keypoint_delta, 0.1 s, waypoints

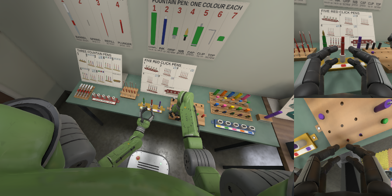R 214 782 319, -1 100 0, 82 1 -57, 14, tips 18 -15 146, 18 15 147, -18 15 147, -18 -15 147. L 14 776 364, 36 2 93, 93 0 -36, 25, tips 18 20 147, 18 -21 146, -18 -20 146, -18 21 147. Base. Camera 840, 0 85 52, 100 0 0

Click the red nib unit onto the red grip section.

R515535492503500501503500500t500500501i500500500m500500500r500500500 L499499501497502500506502497t500500500i500500500m500500500r500500500 B500500500
